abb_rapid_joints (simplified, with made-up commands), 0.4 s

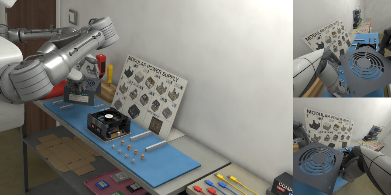R joints 108 7 -94 89 -105 95 -20, 510 142 178, 23 15 -96, 62 -78 3, 0, tips 17 41 134, 18 58 134, 7 48 75, -11 43 66. L joints 50 64 -43 102 100 -63 -1, 635 247 182, -25 -21 -94, -68 73 1, 50, tips 11 -5 133, 14 -95 135, 7 -47 79, -11 -44 70. Torso joints 782. Base. Camera -435 -1270 922, 64 65 -41, 74 -67 9
T_ROB_R: MoveAbsJ [107.9,6.8,-94.0,88.9,-105.3,95.2,-19.6], v10, fine, tool0;
T_ROB_R: g_MoveTo 0.0;
T_ROB_R: Set_thumb [17.1,41.2,133.6];
T_ROB_R: Set_index [17.9,57.9,133.5];
T_ROB_R: Set_middle [6.5,48.0,74.9];
T_ROB_R: Set_ring [-10.6,43.3,66.1];
T_ROB_L: MoveAbsJ [50.4,64.4,-42.8,102.5,99.6,-62.5,-0.8], v10, fine, tool0;
T_ROB_L: g_MoveTo 50.3;
T_ROB_L: Set_thumb [11.1,-4.7,133.3];
T_ROB_L: Set_index [13.7,-95.4,135.0];
T_ROB_L: Set_middle [6.9,-47.1,78.7];
T_ROB_L: Set_ring [-10.7,-43.8,70.4];
Set_torso [781.5];
Set_base [0.0,0.0,0.0];

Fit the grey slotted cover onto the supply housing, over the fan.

T_ROB_R: MoveAbsJ [107.2,17.3,-96.5,101.4,-112.1,88.5,-24.5], v150, fine, tool0;
T_ROB_R: Set_thumb [17.0,44.2,132.6];
T_ROB_R: Set_index [18.1,56.7,133.1];
T_ROB_R: Set_middle [6.6,48.1,70.8];
T_ROB_R: Set_ring [-10.6,44.9,62.7];
T_ROB_L: MoveAbsJ [49.0,65.1,-45.8,113.0,84.8,-55.9,22.6], v150, fine, tool0;
T_ROB_L: g_MoveTo 48.8;
T_ROB_L: Set_thumb [11.0,-6.2,133.5];
T_ROB_L: Set_index [16.1,-95.6,135.3];
T_ROB_L: Set_middle [7.0,-47.1,78.2];
T_ROB_L: Set_ring [-10.7,-43.8,70.5];
Set_base [0.2,0.1,0.0];
